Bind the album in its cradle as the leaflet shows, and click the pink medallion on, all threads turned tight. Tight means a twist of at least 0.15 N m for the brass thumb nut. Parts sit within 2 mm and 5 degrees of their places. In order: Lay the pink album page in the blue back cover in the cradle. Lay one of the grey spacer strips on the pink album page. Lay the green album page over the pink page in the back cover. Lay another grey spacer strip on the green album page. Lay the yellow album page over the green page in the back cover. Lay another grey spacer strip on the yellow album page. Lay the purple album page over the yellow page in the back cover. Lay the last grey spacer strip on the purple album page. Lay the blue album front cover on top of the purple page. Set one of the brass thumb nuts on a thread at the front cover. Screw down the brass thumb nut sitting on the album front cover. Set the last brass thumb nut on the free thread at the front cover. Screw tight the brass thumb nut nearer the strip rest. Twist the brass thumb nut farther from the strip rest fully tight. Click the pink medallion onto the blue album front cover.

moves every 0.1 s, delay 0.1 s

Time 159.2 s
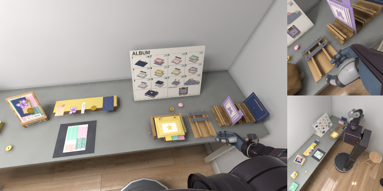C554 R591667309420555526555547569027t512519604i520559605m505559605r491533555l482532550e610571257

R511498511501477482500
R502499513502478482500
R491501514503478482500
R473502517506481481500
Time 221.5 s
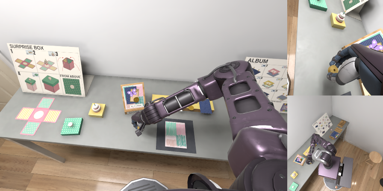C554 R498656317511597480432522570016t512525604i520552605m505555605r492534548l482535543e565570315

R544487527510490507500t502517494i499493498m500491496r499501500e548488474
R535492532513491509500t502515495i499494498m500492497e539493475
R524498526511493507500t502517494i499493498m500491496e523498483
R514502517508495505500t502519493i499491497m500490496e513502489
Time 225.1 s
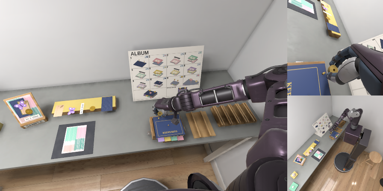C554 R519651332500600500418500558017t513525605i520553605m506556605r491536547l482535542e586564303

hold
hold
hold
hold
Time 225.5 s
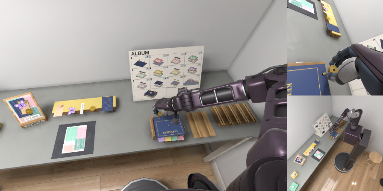C554 R520651332500600500418500558017t513525605i520553605m506556605r491536547l482535542e587564303

hold
hold
R498507498
R497514498t500512496i498495498m499493497
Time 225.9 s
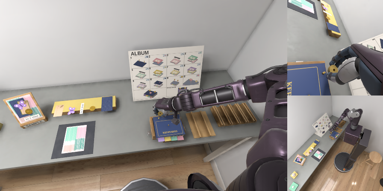C554 R520651332500600500418500558017t513525605i520553605m506556605r491536547l482535542e587564303

R497516498t500511496i499496498m499494497
R497514499t500510497i499496499m499495498
R498512499t501509497i499497499m500495498
R499510499
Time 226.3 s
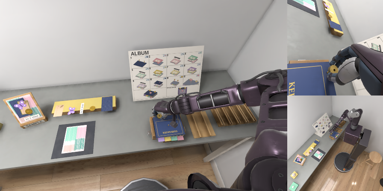C554 R519658332500600499418500558017t512525604i520553605m505556605r491536547l482535542e585569303

Rt501508498
R499501499500503500500
R498501499500519500500i500497500m500496499
R498501500500537500500e505526484
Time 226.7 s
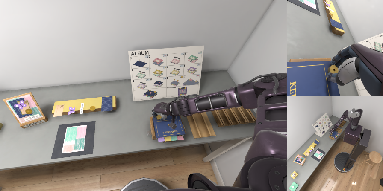C554 R519660332500600499419500559018t512524604i519553605m505556605r491536547l482535542e585571302

R499500500500547500500
R499500500501549500500t502510497i499497499m500494498
R499500500501550499500t502511497e483527499
R499500500500546500500
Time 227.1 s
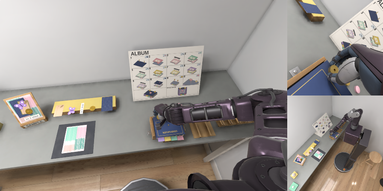C554 R519660332499600499466500594017t512525604i520553606m505556605r491536547l482535542e585582297

R499500500500530500500
R500500499
R500500498500502499500t502508498
Rt501506498i500498499m500495498
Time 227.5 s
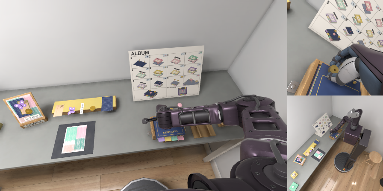C554 R519660332499600500509500600017t512525604i519553605m506556605r491536547l482535542e579589298

Rt501507498i500497499l500500501
R499500499500500500500t501506498
Rt500502500i500499500m500498500l500500501
Rt500499500i499501500m500501500l500500499
Rt500497500i499504500m500503500l500500499
Rt500496500i499504500m500504500
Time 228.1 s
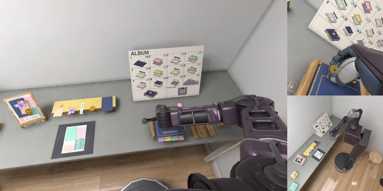C554 R519660332499600500509500600019t513524604i520554605m506557605r491536547l481535543e579589298

Ri500503500
Ri500503500m500501500r500500501l501500501
Rt500498500m500499500r500499503l501499503
R500499499500496500500r500498506l501498505
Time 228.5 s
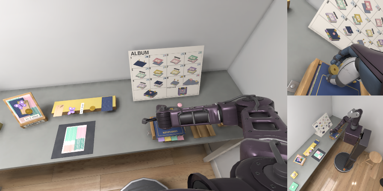C554 R519660332500600500509500600026t513521604i519558605m506560605r491536547l481535542e578589298

R501498500500477500500i501501500r500499504l500499503
R501497501500456499500r500497504l500499504e523473498
R501497500501445500500r500498503l500499503
R500499499500442500500r500499504l501499503
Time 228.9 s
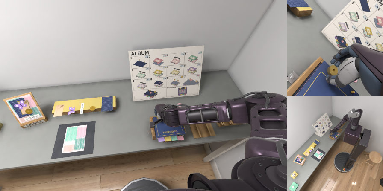C554 R519660333500600500459500591027t512520604i520560605m506559605r491533553l482533548e585581297

R499500499500445500500e502465516
R498499500500450501500r500501501
R499498501500458501500
R500497502500467500500
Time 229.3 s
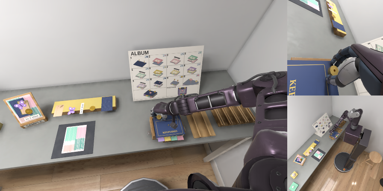C554 R519660332500600500412500548027t512520604i520560605m506559605r492533555l482533550e584570303

R501498502500474500500
R500499500500477500500e476486516
R499499499500477500500e484495509
R499499499500470499500e482500509
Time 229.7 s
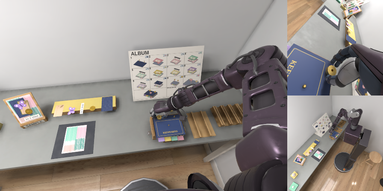C554 R519660332499600501401499511028t513519604i520560605m506559605r492534555l482533550e573560313

R499500499500456499500e478506509
R499500499500446499500e477514507
R500500498500442499500e477522505
R500500498500442500500t500504500i500495500m499495500e475525503
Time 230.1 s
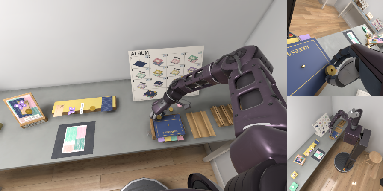C554 R519660332499600500420500440028t513519604i520560605m506559605r492534555l482533550e563565317

R500500499500442500500e470524503
R500500499500455499500t500504500i500495500
R499499498500476499500t500504500i500496500m500497500
R499499498500505500500t500501500i499499500m501500500
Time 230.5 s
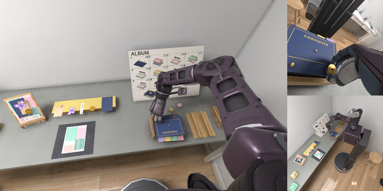C554 R520660333500600500468500405020t513522604i520556606m505555605r492534555l482533550e554571318

R500500498500534500500t500505499i499497499m500498499
R501501499500552500500t500510497i499495498m500496498r500500498l500500498
R500500499500558500500t502511497i499494498m500495498
R499499498500559500500t503511497m500494498r500500497l501500498
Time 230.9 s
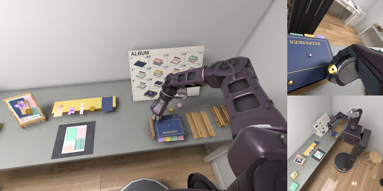C554 R520660333500600500427500431018t511524604i520555605m505554605r492534554l482533549e562570316

R498499498500560500500i499494499l501501498
R498499498500559501500r500500498
R498499498501559501500r500500498l500500498
R498498499501559501500e505486500
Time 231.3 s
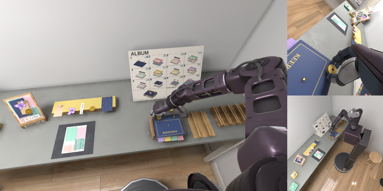C554 R519660333500600500400500508017t512524604i520554605m505553604r492534552l483533546e576565310

R498498500500560501500t503511497r500500498l500500498e505500497
R499499499500559500500e511519489
R500500498500559499500t504512497i499496499m500497499r500501498l500501498e510533485
R501500498499559499500
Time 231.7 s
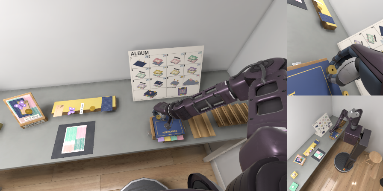C554 R519660333499600501440499580017t511523604i520553605m505552604r492533549l482533544e578565309

R500499498499559500500
R499499498500547499500t501506499i500497499m500498499
R498499498501524499500t499499500i500499500m500499500r500499501l500500501
Rt499497500i500501500m500502500
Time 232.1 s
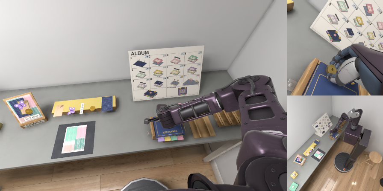C554 R520660333500600500508500600019t512523604i520554606m506554605r492534549l482534544e575578307

R499499498500501500500t500495500i500504500m500504500
hold
Rt500498500
Ri500502500m500502500r500500501l500500501
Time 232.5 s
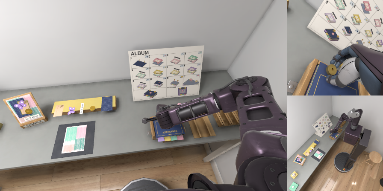C554 R519660333500600500509500600026t512519604i520558606m506557605r492533549l482534544e574579307

Rt501500500m500502500r500500503l500500502
Rl500500503
hold
Rr500500502
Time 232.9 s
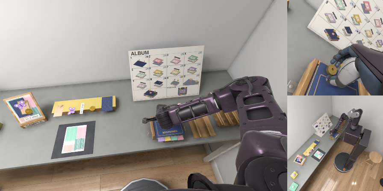C554 R519660332500600500509500600028t512519604i520559606m506559605r492533552l482534547e574579307

Rr500501503l501499503
hold
R500499500500488500500r500500502l500500501e506491500
R500499500500465500500r500500501l500500501
R500500499500448500500
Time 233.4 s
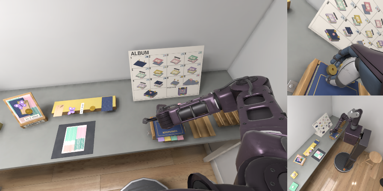C554 R520660333500600500503500600028t512518604i520559606m506559605r492534555l482533550e575577307

R501500498500443500500
R500499499500441500500
R498499500500441501500
R498499500500441501500
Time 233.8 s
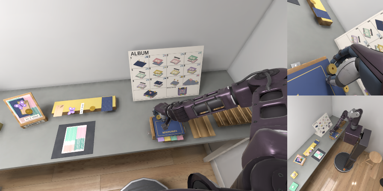C554 R519660333501600500432500574028t512518604i520559606m506559605r492534556l482533550e582569306

R499499500500442500500
R499499500500442500500e471493518
R499499500500441500500e476509511
R500500499500442499500e479520506
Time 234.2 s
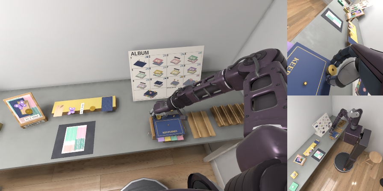C554 R519660333499600501400499499028t512518604i520559606m506559605r492534556l482533550e573562313

R501500498500441499500e476525505
R500500498500441499500t500505500i500494499m500496500
R499500498500443499500
R498499499500455499500i500494500m500496500
